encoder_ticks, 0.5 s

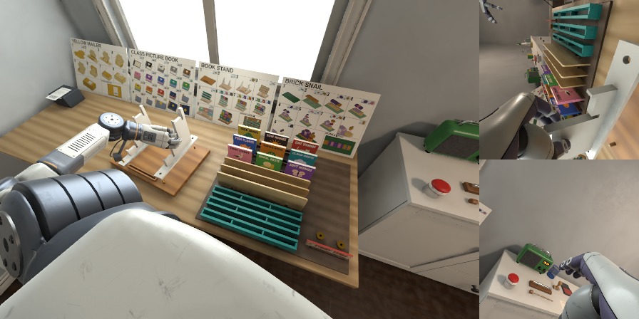R joints -28 64 30 130 36 -43 37, 501 -405 378, 53 0 -85, 85 0 53, 96, tips 15 -12 123, 21 106 124, 4 106 125, -13 107 122, -28 104 102. L joints -39 54 35 84 123 -60 -147, 388 576 176, 74 12 -66, -16 99 0, 7, tips 16 -36 124, 24 -59 125, 5 -58 125, -10 -43 56, -22 -42 51. Torso joints 806. Base. Head 37 52. Camera 110 45 750, 49 36 -79, 60 -80 0
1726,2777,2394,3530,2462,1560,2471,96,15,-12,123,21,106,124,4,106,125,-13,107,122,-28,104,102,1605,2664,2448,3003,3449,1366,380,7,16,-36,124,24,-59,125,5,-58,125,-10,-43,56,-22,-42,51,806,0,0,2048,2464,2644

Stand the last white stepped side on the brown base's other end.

1726,2778,2395,3530,2463,1559,2471,96,15,-12,123,21,106,124,4,106,125,-13,107,122,-28,104,102,1663,2648,2384,2927,3453,1354,315,0,17,-56,117,21,-49,122,5,-47,120,-11,-43,56,-21,-41,52,806,0,0,2048,2463,2644
